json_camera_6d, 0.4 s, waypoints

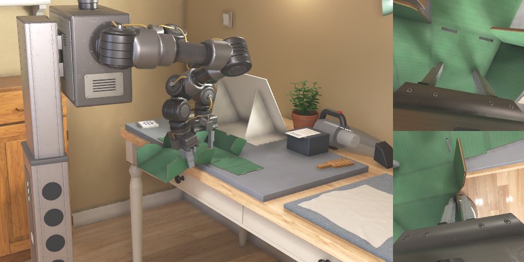R -26 113 1980, 20 87 44, 60 24 -76, 16. L 22 62 2165, -1 96 30, 81 -17 57, 70. Base. Camera 733, 1 -96 -29
{"right": {"position": [-0.026, 0.113, 1.980], "rotation": [0.773, -0.418, 0.477, 0.602, 0.245, -0.760], "gripper": 0.016}, "left": {"position": [0.022, 0.062, 2.165], "rotation": [-0.593, -0.245, 0.767, 0.805, -0.165, 0.569], "gripper": 0.070}, "base": [0.000, 0.000, 0.000]}

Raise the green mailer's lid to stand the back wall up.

{"right": {"position": [-0.025, 0.118, 1.982], "rotation": [0.746, -0.509, 0.430, 0.603, 0.241, -0.761], "gripper": 0.016}, "left": {"position": [0.022, 0.072, 2.167], "rotation": [-0.605, -0.241, 0.759, 0.796, -0.168, 0.581], "gripper": 0.070}, "base": [0.000, 0.000, 0.000]}
